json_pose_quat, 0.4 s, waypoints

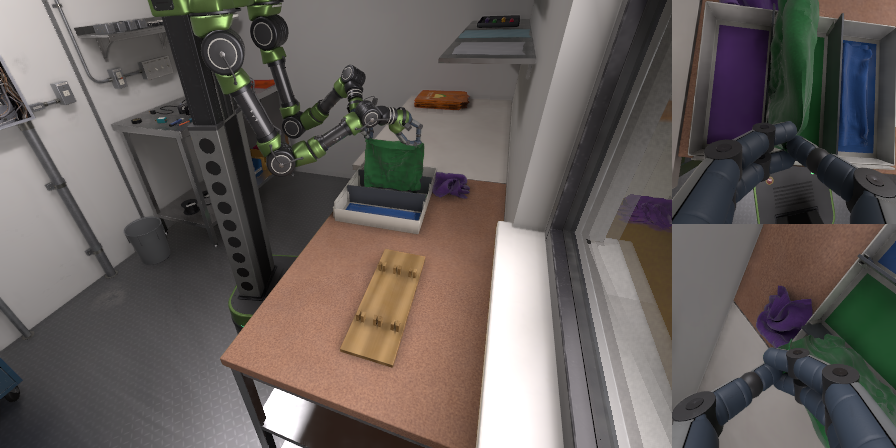R 667 -1 249, 57 21 -79, -68 -42 -60, 0, tips 0 -10 141, 12 -7 142, -12 -3 145. L 481 69 251, 36 -13 -92, -23 -97 5, 0, tips 0 11 142, 12 2 146, -12 2 141. Base. Camera 593 -1299 768, -16 81 -57, 99 15 -6
{"right": {"position": [0.667, -0.001, 0.249], "rotation": [0.248, -0.819, 0.476, -0.204], "gripper": 0.000, "thumb": [0.000, -0.010, 0.141], "index": [0.012, -0.007, 0.142], "middle": [-0.012, -0.003, 0.145]}, "left": {"position": [0.481, 0.069, 0.251], "rotation": [0.048, 0.975, -0.107, 0.190], "gripper": 0.000, "thumb": [0.000, 0.011, 0.142], "index": [0.012, 0.002, 0.146], "middle": [-0.012, 0.002, 0.141]}, "base": [0.000, 0.000, 0.000]}

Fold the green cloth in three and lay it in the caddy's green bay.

{"right": {"position": [0.664, -0.042, 0.229], "rotation": [0.135, -0.849, 0.494, -0.127], "thumb": [0.000, 0.013, 0.128], "index": [0.012, -0.022, 0.132], "middle": [-0.012, -0.024, 0.132]}, "left": {"position": [0.468, 0.027, 0.231], "rotation": [0.046, 0.985, -0.106, 0.130], "thumb": [0.000, -0.010, 0.129], "index": [0.012, 0.024, 0.131], "middle": [-0.012, 0.015, 0.134]}}
